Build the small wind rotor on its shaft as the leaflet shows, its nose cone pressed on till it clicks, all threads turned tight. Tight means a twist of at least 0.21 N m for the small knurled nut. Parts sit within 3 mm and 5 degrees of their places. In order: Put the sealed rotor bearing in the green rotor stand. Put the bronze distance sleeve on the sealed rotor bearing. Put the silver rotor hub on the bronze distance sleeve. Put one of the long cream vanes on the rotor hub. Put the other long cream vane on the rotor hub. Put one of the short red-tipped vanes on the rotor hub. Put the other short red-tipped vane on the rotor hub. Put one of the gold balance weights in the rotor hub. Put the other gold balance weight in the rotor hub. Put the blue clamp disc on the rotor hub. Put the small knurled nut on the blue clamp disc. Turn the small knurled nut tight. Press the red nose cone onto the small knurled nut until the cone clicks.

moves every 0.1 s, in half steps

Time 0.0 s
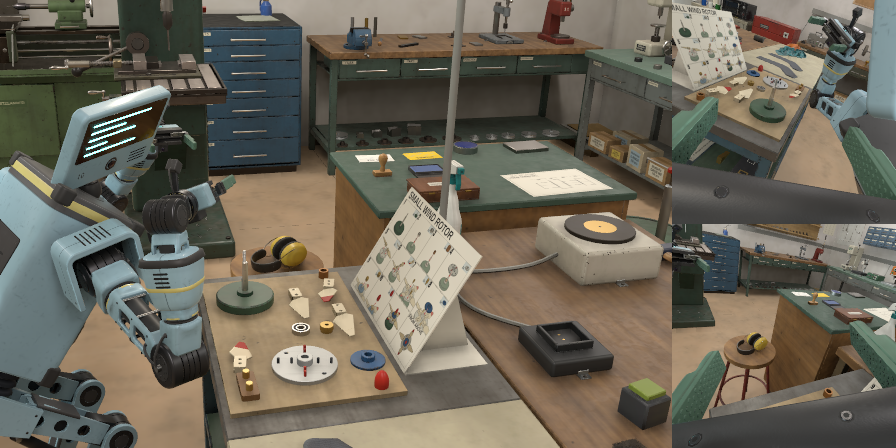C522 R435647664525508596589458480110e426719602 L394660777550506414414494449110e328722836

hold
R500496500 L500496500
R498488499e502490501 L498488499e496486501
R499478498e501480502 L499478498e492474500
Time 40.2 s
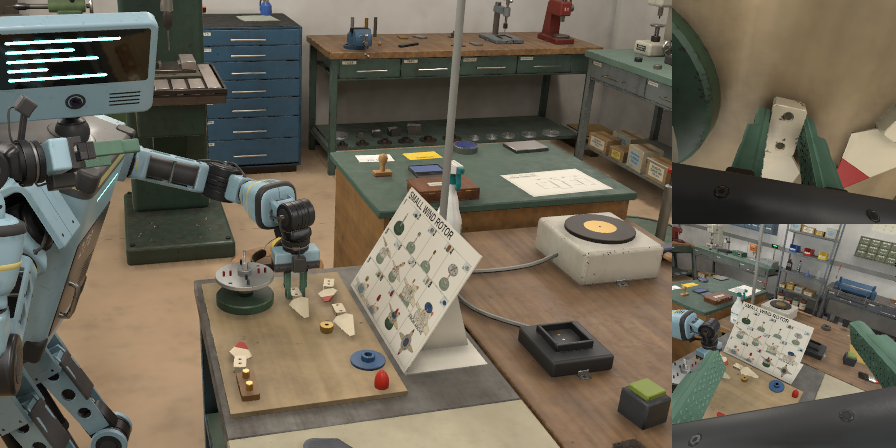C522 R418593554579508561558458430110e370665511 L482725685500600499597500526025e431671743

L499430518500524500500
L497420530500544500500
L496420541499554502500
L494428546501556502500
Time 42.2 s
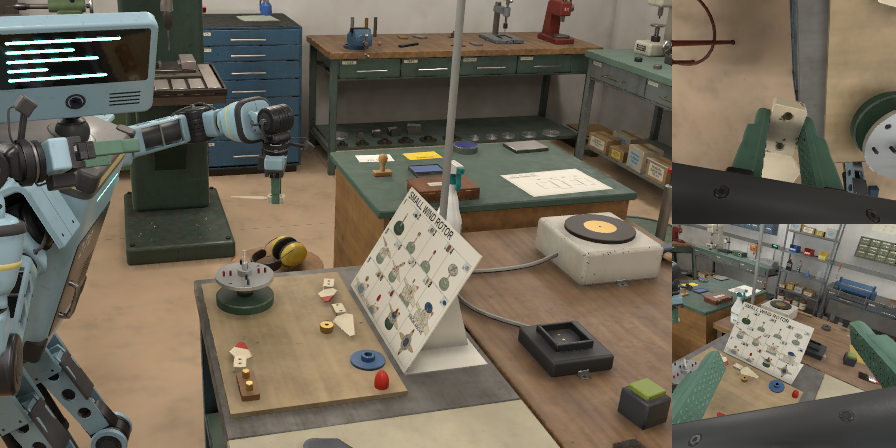C522 R418593554579508561558458430110e370665511 L466681731501600500489500401025e410644781

L463530455499554502500
L470530449499554502500
L475528444500556500500
L476528441500556500500
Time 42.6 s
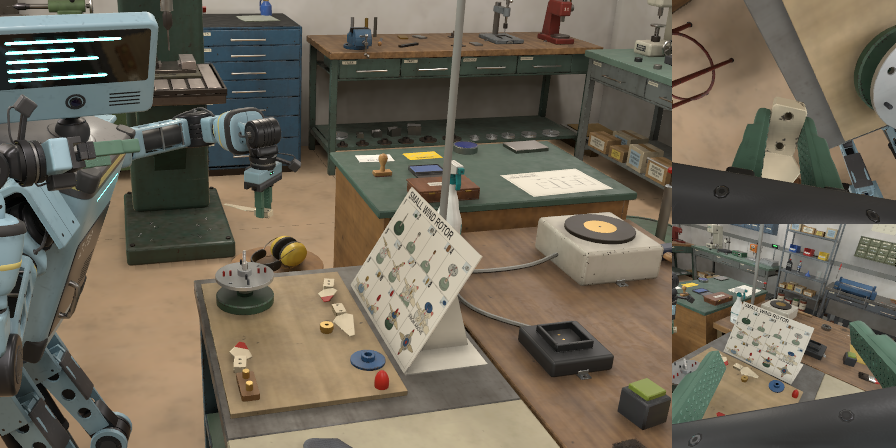C522 R418593554579508561558458430110e370665511 L459688721500600500450500413025e411647780

L477528437500554500500
L479528433499554502500e527508475
L480528429498556501500e530506469
L481526425498556499500
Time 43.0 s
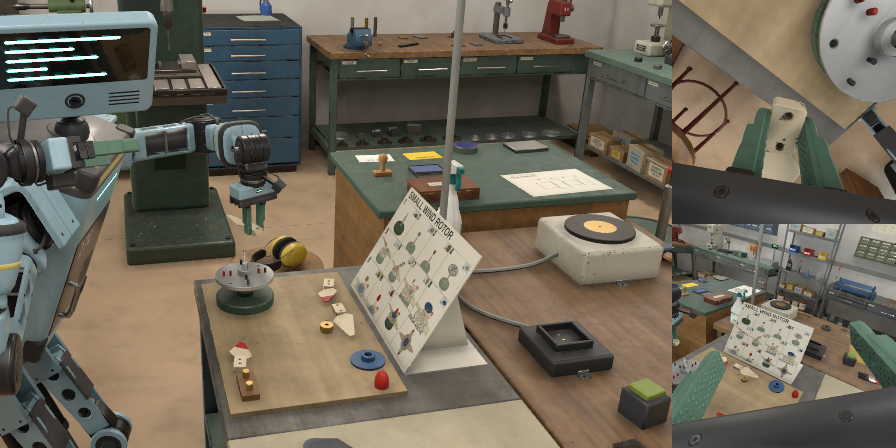C522 R418592554579508561558458430110e370665511 L454694706500600499419500441025e417649774

L480528423500554500500
L480528421500550500500
L484528435500536500500
L489520453500518500500
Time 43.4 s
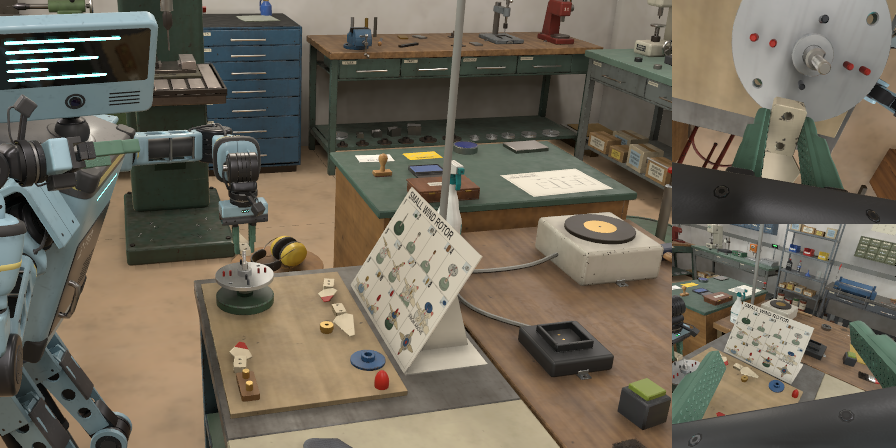C522 R418593554579508561558458430110e370665511 L449700691500600500404500473025e424653764

L495510475498506499500
L498504491498502499500
hold
hold
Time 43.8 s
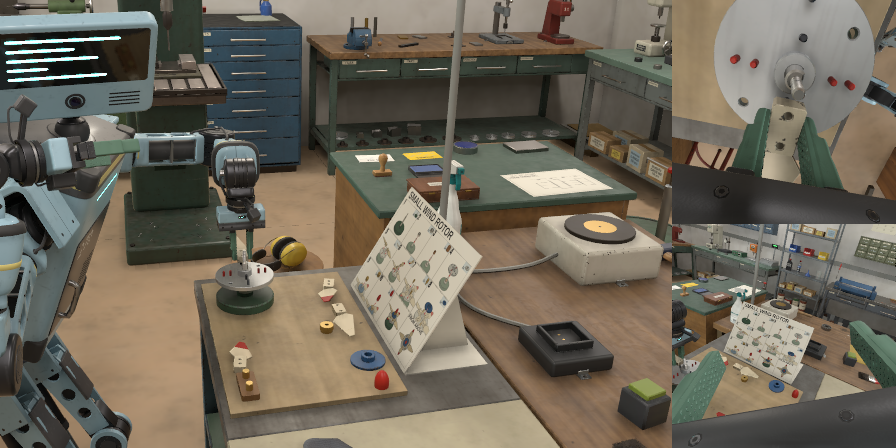C522 R418593554579508561558458430110e370665511 L449702687500600499403500477025e426654761

hold
L499504502
L499508502
L499510502500498500500
L499510502
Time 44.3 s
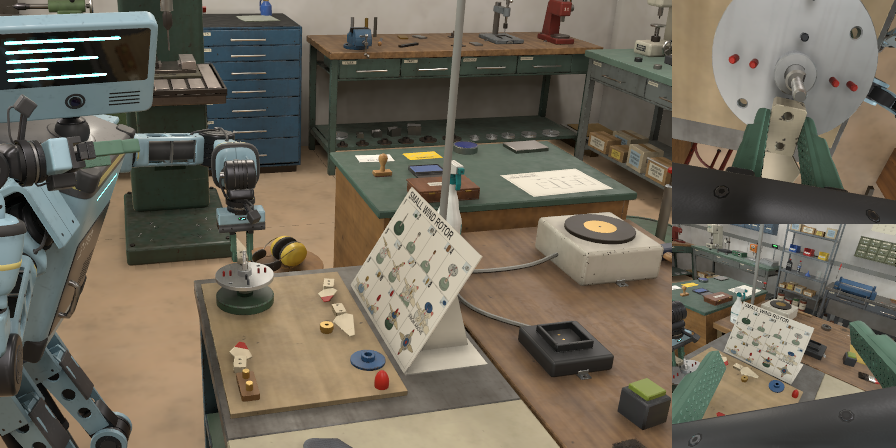C522 R418593554579508561558458430110e370665511 L449703688500600499403500476025e426655762

L500510500
L500510500
L502510501
L500510500
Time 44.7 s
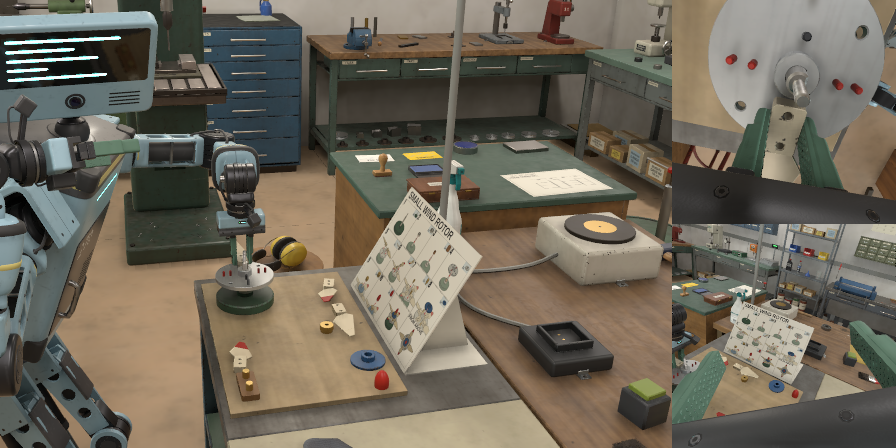C522 R418593554579508561558458430110e370665511 L449705688500600499403500476025e425656762

L500510500
L500508500
L500504500
L500502500
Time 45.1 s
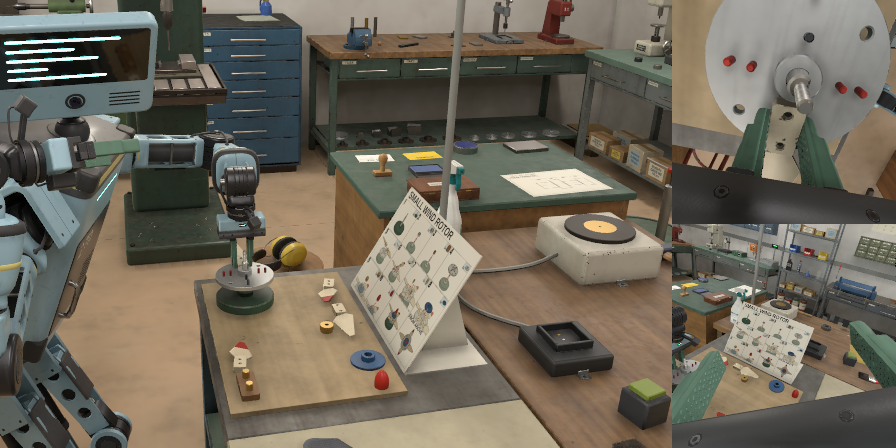C522 R418593554579508561558458430110e370665511 L449707688500600499403500476025e425657762

hold
hold
L500500500500500500510
hold
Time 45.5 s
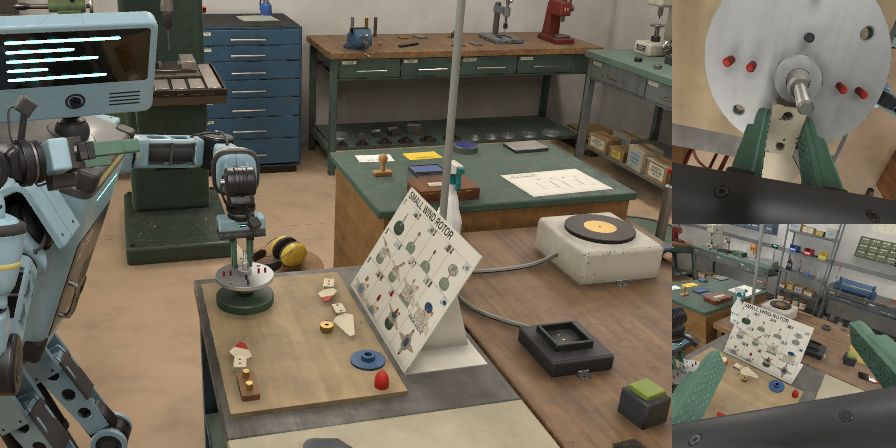C522 R418593554579508561558458430110e370665511 L449707688500600499403500476025e425657762

hold
hold
L500498500
L500486500
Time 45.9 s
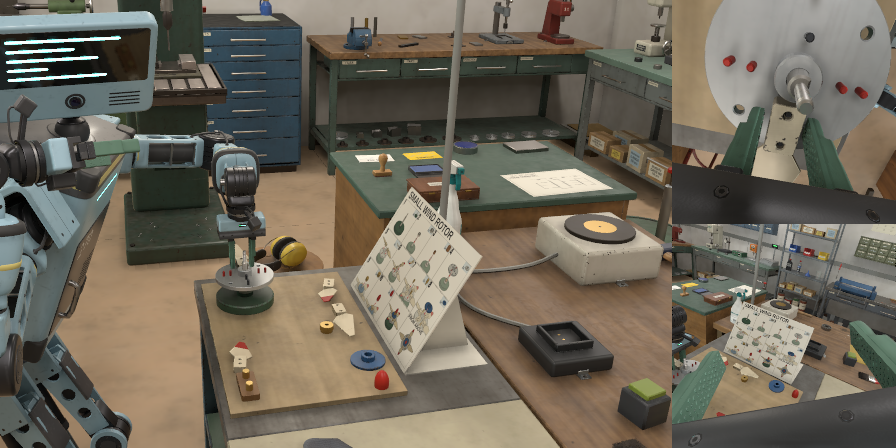C522 R418593554579508561558458430110e370665511 L449707688500600499403500476035e425657762

L502472501
L511470503
L525474506498500499500
L552478507490500497500
